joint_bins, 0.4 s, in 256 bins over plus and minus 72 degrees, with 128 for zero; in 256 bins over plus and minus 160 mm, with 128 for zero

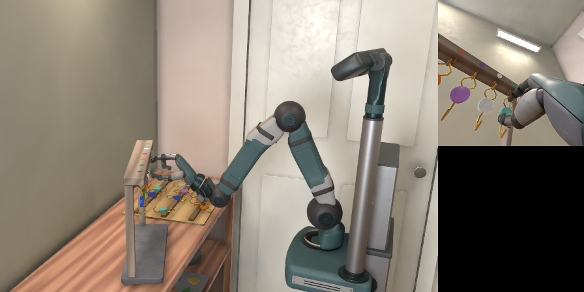R joints -12 17 132 -90 18, 605 144 249, 92 39 -10, 19 -21 96, 19, tips 16 23 125, 15 71 126, 7 43 72. Torso joints 468. Base. Camera -97 1491 798, 32 -90 -30, -94 -34 3

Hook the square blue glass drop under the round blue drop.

128 123 135 126 128 52 128 128 128 128 128 128 128 128 128 128 128 128 128
